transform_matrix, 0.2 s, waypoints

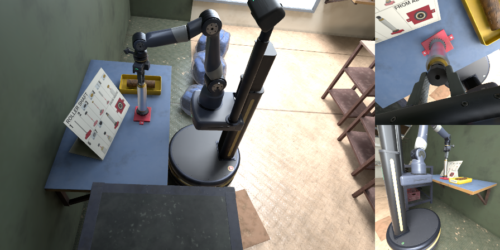R 477 45 1013, 0 0 -100, -29 -96 0, 32. Base. Camera 402 1119 1938, -13 -63 -77, -99 7 11
matrix: 0.958 -0.287 -0.001 0.477 -0.287 -0.958 -0.001 0.045 -0.001 0.001 -1.000 1.013; gripper: 0.032
base: 0.000 0.000 0.000

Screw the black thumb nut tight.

matrix: 0.717 -0.697 -0.010 0.477 -0.697 -0.718 0.001 0.046 -0.008 0.007 -1.000 1.013; gripper: 0.001
